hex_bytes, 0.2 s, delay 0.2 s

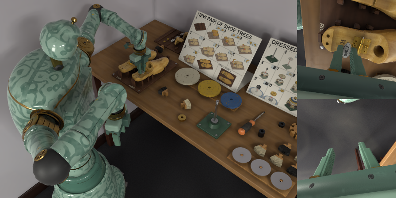R -155 862 679, -1 100 0, 20 0 98, 53. L -98 1042 1265, 0 100 -1, 73 1 68, 17. Base. Camera 1982, -4 71 71, 100 6 0

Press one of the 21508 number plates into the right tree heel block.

800800800800800800858833807826800800800ED6800800800
